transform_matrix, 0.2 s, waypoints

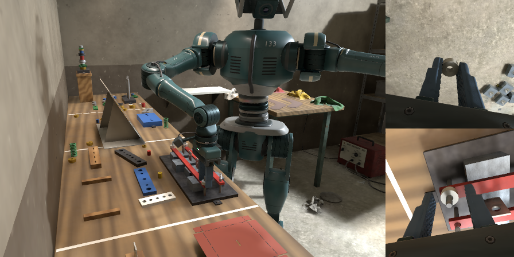R 490 -64 916, 0 0 -100, -75 -66 0, 40. L 441 610 936, 0 0 -100, -81 58 0, 20. Base. Camera 1280 181 1344, -90 -33 -30, -35 94 1
right matrix: 0.662 -0.749 -0.002 0.490 -0.749 -0.662 0.003 -0.064 -0.003 -0.001 -1.000 0.916; gripper: 0.040
left matrix: -0.581 -0.814 0.002 0.441 -0.814 0.581 0.001 0.610 -0.002 -0.001 -1.000 0.936; gripper: 0.020
base: 0.000 0.000 0.000

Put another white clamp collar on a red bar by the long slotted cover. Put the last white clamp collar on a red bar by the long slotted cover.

right matrix: 0.662 -0.750 -0.002 0.490 -0.750 -0.662 0.003 -0.064 -0.004 -0.001 -1.000 0.916; gripper: 0.050
left gripper: 0.000
